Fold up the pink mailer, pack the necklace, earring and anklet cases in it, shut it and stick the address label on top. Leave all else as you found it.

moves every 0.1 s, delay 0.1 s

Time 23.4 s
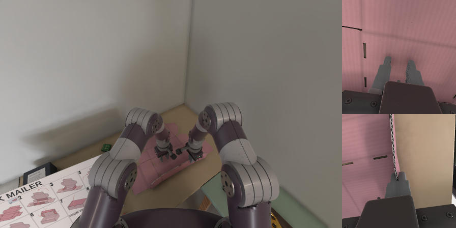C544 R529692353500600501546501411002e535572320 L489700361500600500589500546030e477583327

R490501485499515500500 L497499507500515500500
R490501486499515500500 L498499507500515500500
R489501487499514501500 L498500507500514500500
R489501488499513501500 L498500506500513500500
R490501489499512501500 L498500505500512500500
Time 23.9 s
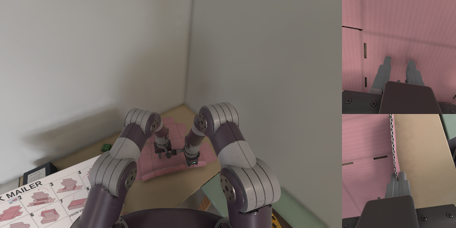C544 R524692346500600501520501402002e531570317 L487701365500600500598500520030e475585328

R490501490499511501500 L499499505501511500500
R491501492499509501500 L500502504501509500500
R492501493499507501500 L500505503500507500500
R495501495499504501500 L500507501500504500500
L500507500
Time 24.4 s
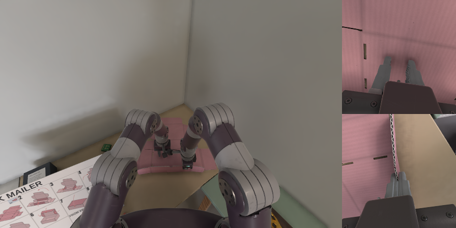C544 R519692342500600501501501400002e527570316 L487702368500600500600500501030e475588330

L500508499
L500508499
L500509499
hold
hold
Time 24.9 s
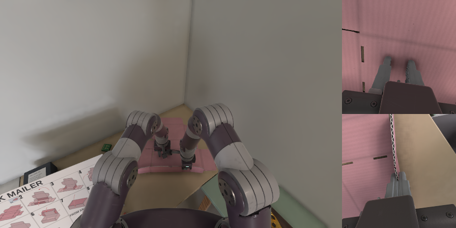C544 R519692342500600501500501400002e527570317 L487704369500600501600500499030e475590331

R500501499499501500528
hold
R500500500499500501500
R500499501
R501490495
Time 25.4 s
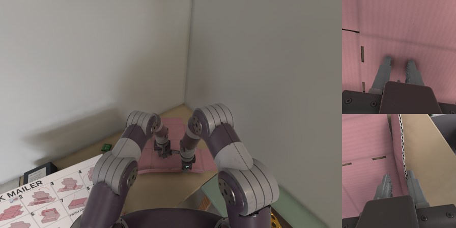C544 R519693342500600500500500400030e527570317 L487704369500600500600500499030e475590331

R502473483
R512470480500502500500
R531482489500506500500
R545494498499509500500
R550499501499510499500
